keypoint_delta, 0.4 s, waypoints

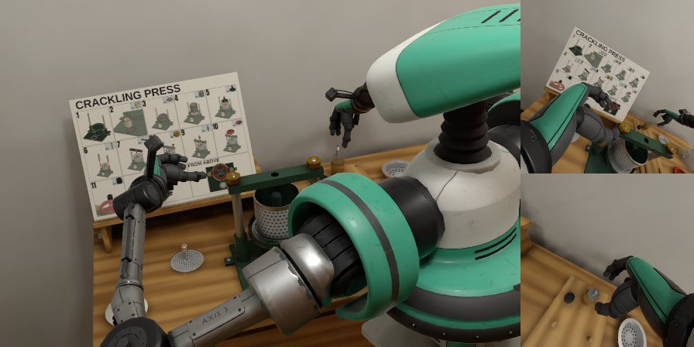R 163 838 1408, -17 98 -5, -24 1 97, 56, tips 14 11 124, 24 82 125, 7 82 126, -10 40 66, -22 39 59. L -196 655 1010, 67 42 61, 67 0 -74, 53, tips 14 -13 125, 23 -80 126, 6 -81 126, -10 -40 66, -21 -39 60. Base. Camera 977, -4 56 83, 100 7 0

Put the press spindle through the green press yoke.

R495540495497500513503500487t501507500i500495500m500494500r500500500l500500500 L500501499504499498497499504t500500500i500500500m500500500r500500500l500500500 B500500500
